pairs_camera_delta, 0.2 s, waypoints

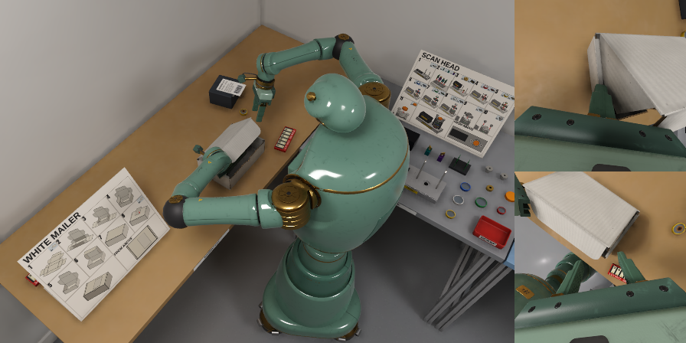R 0 -222 1682, -20 75 64, -21 -67 72, 62. L -158 -5 1678, -10 15 98, 79 -59 18, 0. Base. Camera 2301, 0 -59 -81

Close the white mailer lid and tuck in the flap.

R: position x=-11 y=+8 z=-7 rotation rx=+0.5 ry=-3.0 rz=-8.3 grip=+10 | L: position x=-2 y=+3 z=+4 rotation rx=-0.7 ry=-0.1 rz=-0.2 | base forward=+0 left=+0 turn_left=+0.0
